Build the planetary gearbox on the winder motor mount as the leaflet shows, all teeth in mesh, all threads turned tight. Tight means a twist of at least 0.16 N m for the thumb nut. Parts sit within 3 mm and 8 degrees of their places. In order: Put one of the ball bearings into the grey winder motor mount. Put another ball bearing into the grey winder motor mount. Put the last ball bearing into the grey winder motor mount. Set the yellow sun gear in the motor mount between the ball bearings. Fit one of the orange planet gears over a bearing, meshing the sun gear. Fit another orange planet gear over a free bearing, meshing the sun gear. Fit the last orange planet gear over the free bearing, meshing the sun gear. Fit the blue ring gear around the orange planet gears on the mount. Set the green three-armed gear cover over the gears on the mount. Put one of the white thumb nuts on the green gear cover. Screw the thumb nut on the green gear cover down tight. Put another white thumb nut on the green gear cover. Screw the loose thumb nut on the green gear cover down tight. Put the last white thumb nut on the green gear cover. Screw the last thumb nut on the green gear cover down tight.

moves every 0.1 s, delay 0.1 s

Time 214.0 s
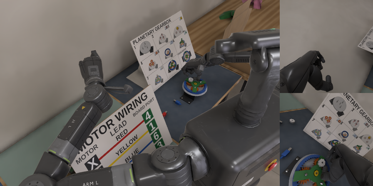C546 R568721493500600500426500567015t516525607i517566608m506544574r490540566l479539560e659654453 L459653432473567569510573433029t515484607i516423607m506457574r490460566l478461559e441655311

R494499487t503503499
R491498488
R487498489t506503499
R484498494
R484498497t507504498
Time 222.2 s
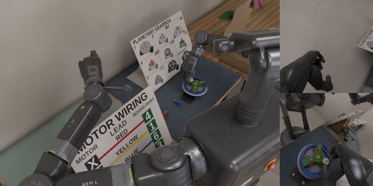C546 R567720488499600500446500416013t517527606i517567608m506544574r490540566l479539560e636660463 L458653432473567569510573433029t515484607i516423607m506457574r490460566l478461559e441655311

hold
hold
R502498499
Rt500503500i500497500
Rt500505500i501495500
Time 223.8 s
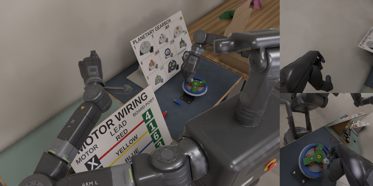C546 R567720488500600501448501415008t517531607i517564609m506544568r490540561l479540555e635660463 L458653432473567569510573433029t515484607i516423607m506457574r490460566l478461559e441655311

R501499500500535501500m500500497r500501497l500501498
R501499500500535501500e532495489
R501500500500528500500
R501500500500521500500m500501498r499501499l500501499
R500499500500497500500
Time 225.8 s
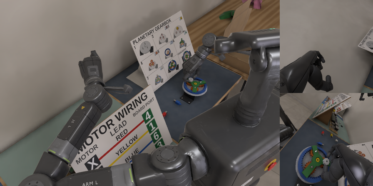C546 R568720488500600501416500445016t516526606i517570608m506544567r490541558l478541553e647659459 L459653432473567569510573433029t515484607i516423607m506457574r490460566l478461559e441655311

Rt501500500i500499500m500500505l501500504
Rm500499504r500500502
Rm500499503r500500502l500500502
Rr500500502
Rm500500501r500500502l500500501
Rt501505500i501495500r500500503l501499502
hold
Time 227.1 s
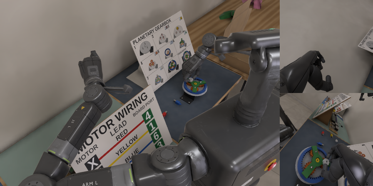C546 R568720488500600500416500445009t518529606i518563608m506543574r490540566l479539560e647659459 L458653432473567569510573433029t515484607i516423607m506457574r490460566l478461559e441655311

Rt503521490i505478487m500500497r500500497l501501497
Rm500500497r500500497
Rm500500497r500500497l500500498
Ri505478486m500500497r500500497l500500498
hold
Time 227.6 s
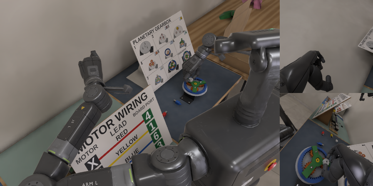C546 R568720488500600501416500445008t517530606i518563609m506543568r490540561l479540555e647659459 L459653432473567569510573433029t515484607i516423607m506457574r490460566l478461559e441655311

Rm500500497r500501497l500501498
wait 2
R501500500500502500500m500501498r499501498l500501498
R501500500500505500500
R501500500500508500500
R501500500500509500500t503521489m500501499r500502499l500501499
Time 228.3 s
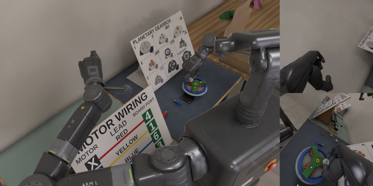C546 R568720488500600500415500447009t517530606i518563609m506544563r490542556l478541551e647659459 L459653432473567569510573433029t516484607i516423607m506457574r490460566l478461559e441655311

R501500500500509500500
R501500501500510500500
R500500501500510500500
R500500501500510500500
R500500501500510501500
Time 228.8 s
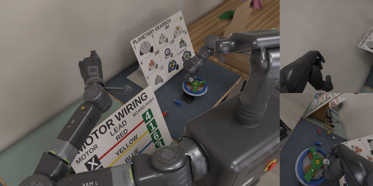C546 R568720487500600500409500459009t515530607i518564609m506545563r490543555l478542550e651659458 L459653432473567569510573433029t515484607i516423607m506457574r490460566l478461559e441655311

R500500501500510501500
R500500500500497500500
hold
hold
hold
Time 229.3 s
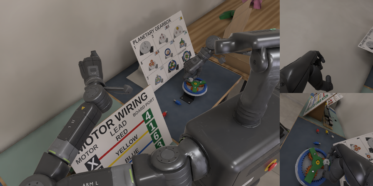C546 R568720487500600500407500462009t514530607i518563609m506545563r490543555l478542550e651659457 L459653432473567569510573433029t515484607i516423607m506457574r490460566l478461559e441655311

hold
Rt504512495i502487493
Rt500501500i500498500
Rt500499500i500501500
Rt500498500i500502500
Rt500497501i500503500
R500499500t500496500i500503500
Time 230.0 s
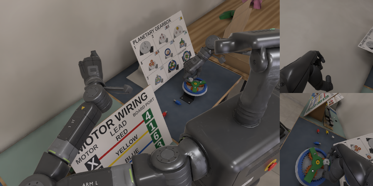C546 R568720487500600500408500462011t514529607i518564609m506545563r490543555l478542550e651659457 L459653432473567569510573433029t516484607i516423607m506457574r490460566l478461559e441655311

Rt500496500i499505500m500499502r500499501l500499501
Rt502499499i500503499m500499505r500499502l501497503
R500499499i500501499m500499506r500498506l500499504
Rt503501500m500500506r500499504l501499506
Rt502500500m500500506r500498506l501499505
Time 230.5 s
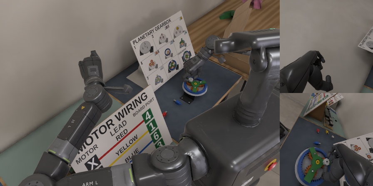C546 R568720487500600500407500462016t515525606i517569608m506544567r490542558l478540553e651659457 L459653432473567569510573433029t516484607i516423607m506457574r490460566l478461559e441655311

Rm500500505r500499505l500500503
Rl500500502
Rm500500502r500500502l500500502
Rr500500501
Rr500500501
R500499500
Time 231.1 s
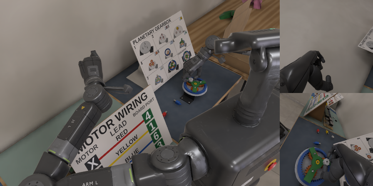C546 R568720487500600500407500462016t517525606i518569608m506544574r490540566l478539560e651659457 L459653432473567569510573433029t515484607i516423607m506457574r490460566l478461559e441655311

R500499501t501502500i500497499
Rt500505500i500494500
hold
Rt500503500i500495500
Rt500498500i500499499
Rt501505497i502492496m500500499r500500499l501500499
Rt501513494i503486492m500500497r500500497l501500497
Rt502520490i504480488
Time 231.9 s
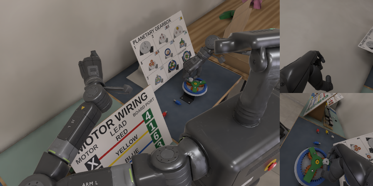C546 R567720488500600500407500462010t517529606i518564608m506544574r490540566l479539559e651659457 L459653432473567569510573433029t515484607i516423607m506457574r490460566l478461559e441655311

Rt501518491i503481489m500500497r500500497
Rt501515493i503483491m500500497r500500497l501500498
Rt500510496i501487494m500500497l501500498
Rt500512494i500486492m500500497r500500497l500500498
R501500498500501500500t500515493i500484491m500500497r500500497l500500498
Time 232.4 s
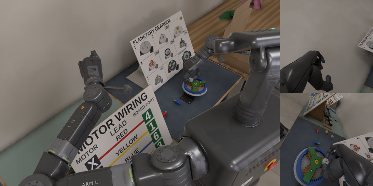C546 R567720488500600500407500463009t519529607i521563608m507544569r490540561l479539555e651659457 L458653432473567569510573433029t516484607i516423607m506457574r490460566l478461559e441655311

R501500500500509500500t502517491i503482489m500500497l500500498
R501500500500518500500t503519490i504480488m500500497r500501497l500501498
R501500500500525500500t504521489i505478486m500500497l500501498
R501500500500526500500
R501500501500527500500m500501498r499501499l500501499
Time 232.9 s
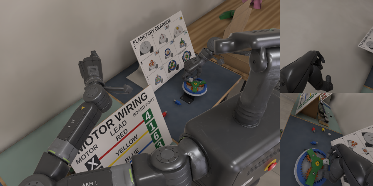C546 R568720487500600500402500480009t514530607i518563608m507544564r490541557l479540552e655658455 L459653432473567569510573433029t515484607i516423607m506457574r490460566l478461559e441655311

R501501501500527500500i505479487
R502501500500527500500
R502501500500526500500t508521488r500502499l500501499e510491495
R502501500500522500500
R502501501500516500500
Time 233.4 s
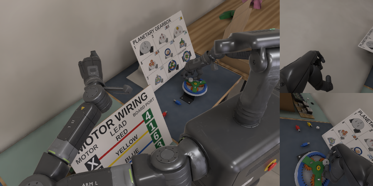C546 R567720487500600500403500523008t511530607i518562608m507545563r490542556l478541551e660655453 L458653432473567569510573433029t515484607i516423607m506457574r490460566l478461559e441655311

R501500500500493500500
Rt511521488
hold
hold
hold
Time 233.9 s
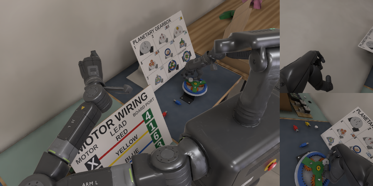C546 R568719488500600500403500523008t513530607i518563608m507545563r490543556l478542550e660654453 L459653432473567569510573433029t516484607i516423607m506457574r490460566l478461559e441655311

Rt505511495i502489495
Rt500500499i500499500
Rt500499500i500501500
Rt500498500i500502500
Rt500497500i500503500
R500499500t500496500i500503500
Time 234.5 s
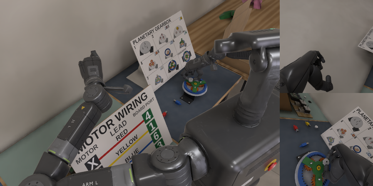C546 R568720488500600500403500523010t513529607i518564608m507545563r490543556l478542550e660654453 L459653432473567569510573433029t515484607i516423607m506457574r490460566l478461559e441655311

Rt501497500i499505500m500499504r500498504l500498503
Rt502498500m500499506r500499504l500499503
Rt503499500i499502499m500500506r500498507l501498505
Rt503500500i500500499m500500506l501499503
Rm500500505r500500504l501498503
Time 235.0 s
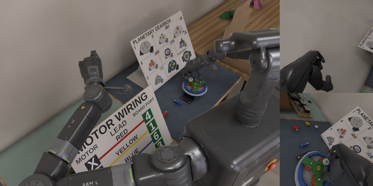C546 R568720488500600500403500523016t515525607i517569608m507544569r490541561l478540555e660654453 L459653432473567569510573433029t516484607i516423607m506457574r490460566l478461559e441655311

Rm500499504r500500502l501499503
Rm500500503r500500502
hold
Rr500500502l500500501
Rt500497500i500502500l500500501
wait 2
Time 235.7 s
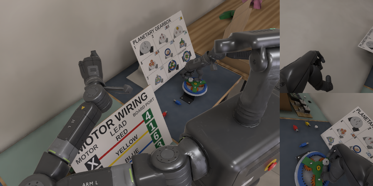C546 R568720488500600500403500523018t517524607i517570607m507544574r490541566l479539559e660654453 L459653432473567569510573433029t515484607i516423607m506457574r490460566l478461559e441655311

hold
R500499499
R500497499
R500494499 L500500499t501498499i501503500
R500486500 L497503498499500500500t501495499i501505500
R500478500 L493508495497501499500
R500466500 L486516492493501498500t500498500i500502500
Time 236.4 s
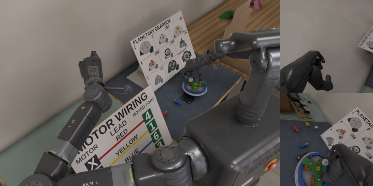C546 R568718488500600500403500523020t517523607i517571608m507544574r490541566l479539559e661654453 L458653432473567569510573432026t516482606i517425607m506457574r490460566l478461559e441655311

R500458499 L480523488490502497500
R498452499501501502500 L473531485487503496500i500502500
R496451498502502504500 L469536483486503496500t500497500i500505499m500500498r500500499l501499499
R493455497504504507500 L468538483485503495500t500501500i500501500m500499500r500500501l501500500
R490459497506505509500 L467539483484503495500t501499500i500498500m500500501
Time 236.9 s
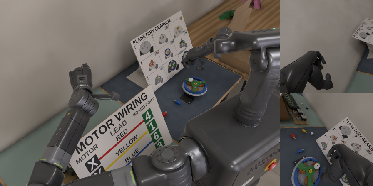C546 R567699488498600501403497525020t517523607i517571608m507544574r490541566l479539559e663649452 L449666426479579557511560421021t516479606i517429607m506457574r490460565l479461559e443652302

R487464497508507512500 L467539483484503495500l500500501
R484467497510508514500 L467540483484503496500
R484469496510508515500 L468539483484503496500
R483469496510508515500 L467540483483503496500
R483470497510508515500 L468539483484504495500
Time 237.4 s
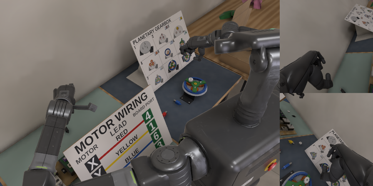C546 R560681487479596516409475533020t517523607i517571608m507544574r490541566l479539559e666647449 L433686417488593535510537408021t517478606i517427607m506457575r490460566l479461560e444650299

R483471497510509515500 L468540484484504495500
R484470497510509515500 L469540484484503496500
R483470496510508515500 L471540485485503496500
R483469496510508515500 L475538487487503497500e497506517
R483470496510508515500 L480537490490502497500
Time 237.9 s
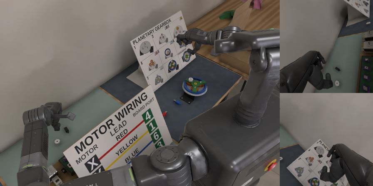C546 R551666486460585535424448539020t517523607i517571608m507544574r490541566l479539559e666648449 L418706408497599510507511401021t517478606i517427607m506457575r490460566l479461560e442654305

R485473497509508514500 L487535493494501499500
R487477497508507512500 L493534496496500500500
R491482498506505509500 L498530498
R495487498504503506500e495501504 L500523500
L501516500
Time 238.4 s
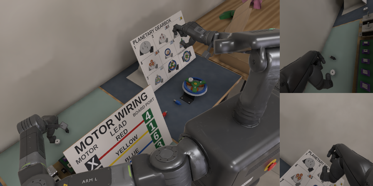C546 R543654485449569551441429538020t517523607i517571608m507544574r490541566l479539559e660652453 L412723405500600500505500400021t517478606i517427607m506457575r490460566l479461560e442658311

R500497500501500502500 L501510500
L501505499
hold
hold
hold
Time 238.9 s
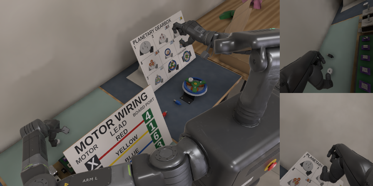C546 R542652485447567552444426537020t517523607i517571608m507544574r490541566l479539559e660652453 L412728405500600500505500400021t517478606i517427607m506457575r490460566l479461560e442660312

hold
hold
hold
R502500500 L501498500
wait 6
L499503500
L497509499
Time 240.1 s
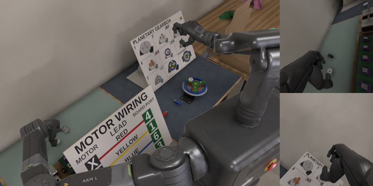C546 R543653485447567552444426537020t517523607i517571608m507544574r490541566l479539559e660652453 L412728405500600500505500400021t517478606i517427607m506457575r490460566l479461560e442660312

L496517499
L495521500501500499500
L497519500
L498514500
L500507500
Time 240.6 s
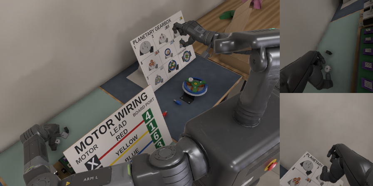C546 R543653485447567552444426537020t517523607i517571608m507544574r490541566l479539559e660652453 L410737404501600501505500400021t517478606i517427607m506457575r490460566l479461560e442664315

L501503500
L501500499
hold
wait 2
Lt500495500i500505500
hold
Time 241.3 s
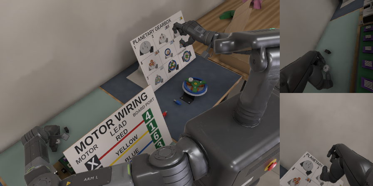C546 R543653485447567552444426537020t517523607i517571608m507544574r490541566l479539559e660652453 L410738405501600501505501400021t517478606i517427607m506457575r490460566l479461560e443665315

hold
Li500505500
Lt500499500
Lt500499500i500505500
Lt500497500i500505500
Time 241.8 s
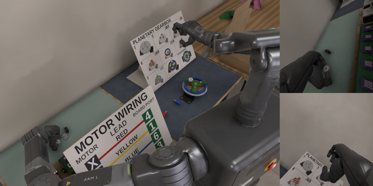C546 R543653485447567552444426537020t517523607i517571608m507544574r490541566l479539559e660652453 L410738405501600501505501400012t517473606i517435608m506457574r490460566l479461560e443665315

Lt500497500
Lt500501500i500501500
Lt501498498i501503498m500500499r500500499l500500499
Lt501494497i501506497m500500497r500500497l500500497
Lt501492497i501507496
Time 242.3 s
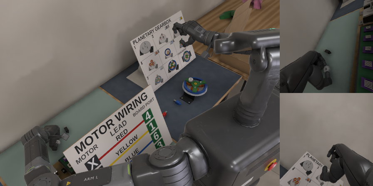C546 R543653485447567552444426537020t517523607i517571608m507544574r490541566l479539559e660652453 L410738404501600501505501400010t517472606i518437608m506457574r490460566l479461559e443665315

Lt500495498i501506497m500500497r500500497l501500497
Lt500497498i501504498m500500497r500500497l501499498
Lt500498499i501503499m500500497l501499498
Lm500500497r500500497l500500498
Lm500500497l500500498
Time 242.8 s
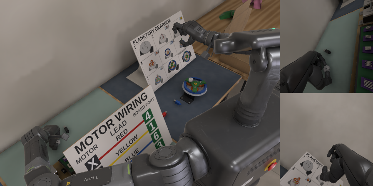C546 R543653485447567552444426537020t517523607i517571608m507544574r490541566l479539559e660652453 L410738404501600501505501400009t518471606i518437608m506457569r491460561l479460555e443665315

Lm500500497r499499498
L501499500
L501497500
L500492500m500499499r500499499l500499499
L500486500
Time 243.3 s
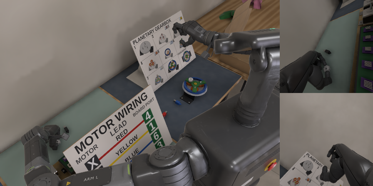C546 R543653485447567552444426537020t517523607i517571608m507544574r490541566l479539559e660652453 L410738404501600501505500400009t518471607i518437608m506457566r490459559l479460553e443664315

L501476500
L502468500
L502458500
L504453501501500501500e498482490
L509449504504500501500e499481487
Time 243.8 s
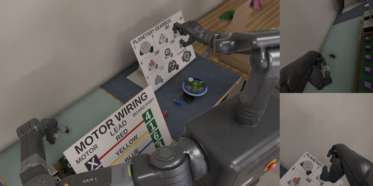C546 R543653485447567552444426537020t517523607i517571608m507544574r490541566l479539559e660652453 L410724405500600501505501400010t518471607i518437608m506456565r490458558l479459553e442660312

L515451506507499502500e500483485
L523453510510498503500
L529455513513497504500
L534456515515497504500
L535457515516497504500
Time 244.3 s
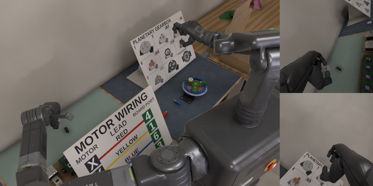C546 R543653485447567552444426537020t517523607i517571608m507544574r490541566l479539559e660652453 L419702410495599516508516402010t518471607i518437608m506456565r490458558l479459553e442653305

L536458516516497504500
L535458516516497504500
L535458516516497504500
L535459516516497504500
L535459516516497504500
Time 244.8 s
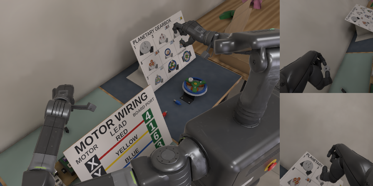C546 R543653485447567552444426537020t517523607i517571608m507544574r490541566l479539559e660652453 L436681418486590540510542410010t518471607i518437608m506456565r490458558l479459553e444650299

L535459517516497504500
L534459517516497504500
L533460516516497504500
L531464514515497504500
L527469513513497504500e495505519
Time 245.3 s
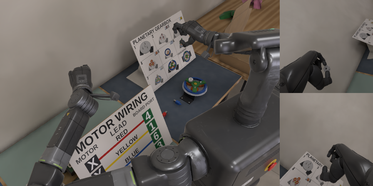C546 R543653485447567552444426537020t517523607i517571608m507544574r490541566l479539559e660652453 L452661427478576561511564424010t518471607i518437608m506456565r490458558l479459553e443652303

L519477510509498503500
L512484506506498502500
L506492502
R500499499
L500499500
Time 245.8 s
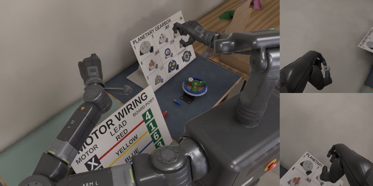C546 R543653485447567552444426537020t517523607i517571608m507544574r490541566l479539559e660652453 L459653431473567569510573433010t518471607i518437608m506456565r490458558l479459553e441653310

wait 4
L500500500
hold
L500500500
hold
hold
B499498501
B498493503
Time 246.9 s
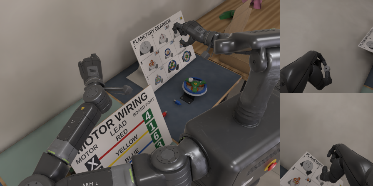C546 R543653485447567552444426537020t517523607i517571608m507544574r490541566l479539559e660652453 L458653431473567569510573433010t518471607i518437608m506456565r490458558l479459553e441654310

B495484505
B493475508
R505499501500500500500 B490467511
R505499501 B488459514
B486453516
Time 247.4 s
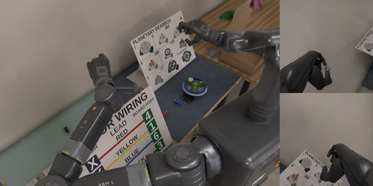C546 R550653487446567551442427536020t517523607i517571608m507544574r490541566l479539559e668652458 L468653431471567568512573433010t518471607i518437608m506456565r490458558l479459553e452654311

B484447518
B483443519
B482437521
B482435522
B481433522
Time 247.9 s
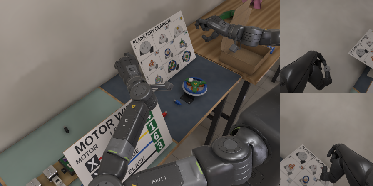C546 R571653494443567547440427531020t517523607i517571608m507544574r490541566l479539559e688652473 L492653433467567566517573434010t518471607i518437608m506456565r490458558l479459553e483654311

B480432523
B480432523
B481434522
B482436521
B483439521
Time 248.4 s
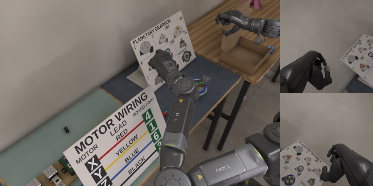C546 R595653505439567542438426526020t517523607i517571608m507544574r490541566l479539559e713652493 L521653437461567563522573436010t518471607i518437608m506456565r490458558l479459553e522654315

B484444519
B485450517
B487457514
B489464512
B491471510
